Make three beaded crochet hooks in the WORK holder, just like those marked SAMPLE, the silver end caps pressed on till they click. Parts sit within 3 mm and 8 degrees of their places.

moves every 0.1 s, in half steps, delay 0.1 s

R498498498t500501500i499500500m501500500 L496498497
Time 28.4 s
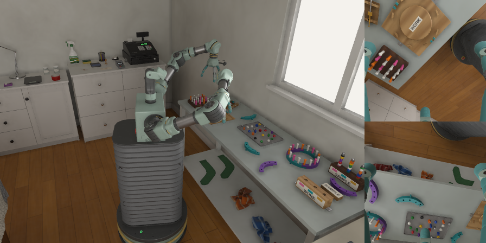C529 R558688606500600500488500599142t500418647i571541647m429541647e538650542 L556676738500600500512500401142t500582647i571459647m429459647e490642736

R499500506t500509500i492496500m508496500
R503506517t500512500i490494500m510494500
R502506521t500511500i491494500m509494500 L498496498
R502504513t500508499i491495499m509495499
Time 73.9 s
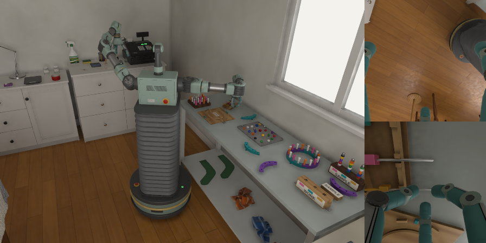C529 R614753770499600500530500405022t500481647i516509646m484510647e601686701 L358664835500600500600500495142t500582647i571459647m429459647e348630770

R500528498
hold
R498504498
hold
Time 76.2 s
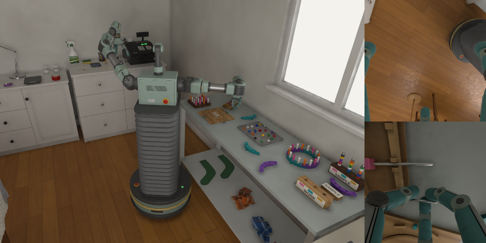C529 R613753771500600500530500405008t500481646i507504647m492504647e601686702 L358664835500600500600500495142t500582647i571459647m429459647e348630770

R466452528
R464452530
R464450530
R464450528
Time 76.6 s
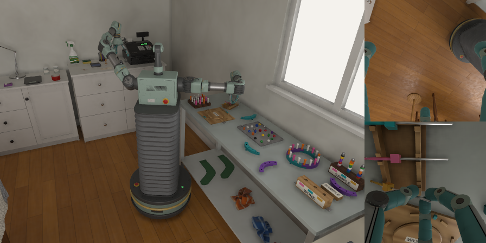C529 R608745776500600500530500405008t500481646i507504647m492504647e601685705 L358664835500600500600500495142t500582647i571459647m429459647e348630770

R464452528
R464456530
R464462530
R470470526
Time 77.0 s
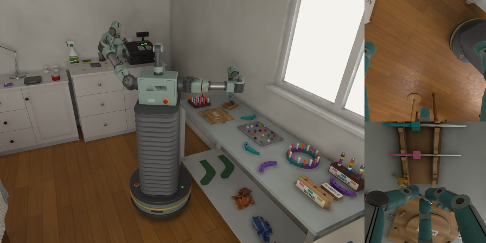C529 R602737782500600500530500405008t500481646i507504647m492504647e601684710 L358664835500600500600500495142t500582647i571459647m429459647e348630770

R476478518
R486486510
hold
hold
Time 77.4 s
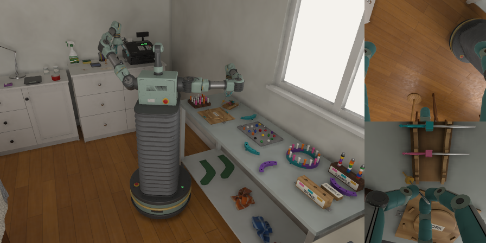C529 R598734785500600500530500405008t500481646i507504647m493504647e601683715 L358664835500600500600500495142t500582647i571459647m429459647e348630770

R498496498
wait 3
Rt500505500i496498500m504498500
hold
Rt500505500
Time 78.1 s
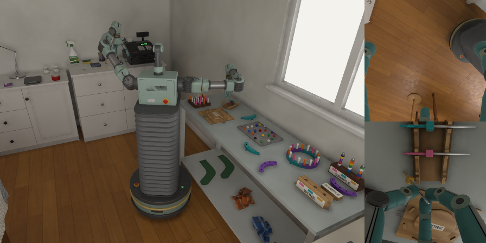C529 R598733785500600500530500405007t500482647i507504647m493504647e601683715 L358664835500600500600500495142t500582647i571459647m429459647e348630770

Rt500505500
Rt500502499i496498498m503498498
Rt500504497i492495495m508495495
Rt500507496i488492492m512493492
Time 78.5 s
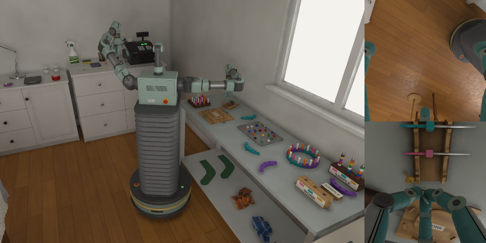C529 R598733785500600500530500405001t500487647i504503647m495503647e601683715 L358664835500600500600500495142t500582647i571459647m429459647e348630770

Rt500508496m512493492
R492492504
R480486516
R470464524t500506497i490495494m510495494
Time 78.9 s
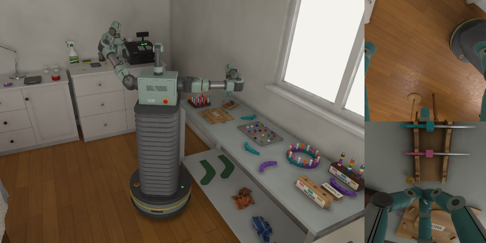C529 R598733785500600500530500404000t500487646i504501647m496502646e601682715 L358664835500600500600500495142t500582647i571459647m429459647e348630770

R470436524t500505498i492496495m508496495
R480412520500502498500
R496400516498506498500e494466542 Le504500504
R510410514496516496500
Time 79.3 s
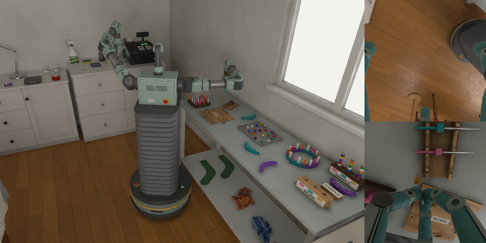C529 R593724790500600500530500404000t500487646i504500646m496502646e601680721 L358664835500600500600500495142t500582647i571459647m429459647e348630770

R522432514494530494500
R528456516492540492500
R532470518492546492500
R534476518492546490500e488466542
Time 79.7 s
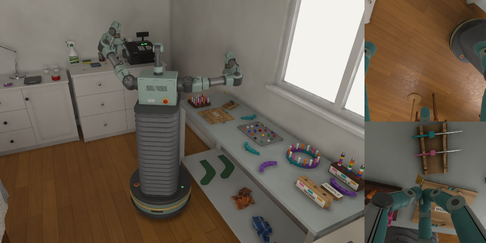C529 R597711793503600496511496401000t500487646i504500646m496502646e599674729 L358664835500600500600500495142t500582647i571459647m429459647e348630769

R536476518490546490500e486462540
R538476516492544490500e484454540
R536476516492542490500e482456540
R530480512494536492500e484466536
